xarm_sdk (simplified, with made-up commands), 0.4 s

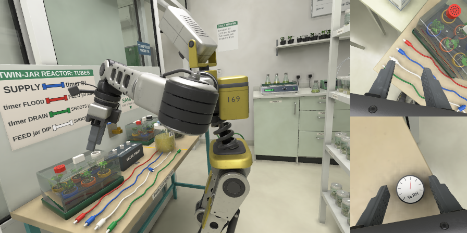R 161 -788 29, 41 -18 -89, -42 -91 -1, 62. L 346 370 245, 41 12 -91, 26 -96 -1, 42. Base. Camera -1 820 408, 22 -95 -21, -97 -20 -10
right.set_servo_cartesian([161.1, -787.7, 29.4, -179.6, -26.7, -25.1])
right.set_gripper_position(482)
left.set_servo_cartesian([346.2, 369.6, 245.2, -179.6, -25.0, 15.1])
left.set_gripper_position(327)
base.move(0.0, 0.0, 0.0)

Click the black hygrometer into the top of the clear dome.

right.set_servo_cartesian([160.8, -787.9, 17.6, -179.6, -26.8, -25.2])
left.set_servo_cartesian([346.2, 369.7, 245.1, -179.6, -25.0, 15.1])
